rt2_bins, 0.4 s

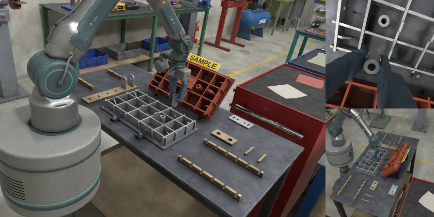R 509 -222 125, 0 0 -100, 25 97 0, 25. Base. Camera -545 -656 692, 80 36 -49, 47 -88 12

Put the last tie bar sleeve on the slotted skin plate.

0 116 205 129 128 128 128 254 128 128 128
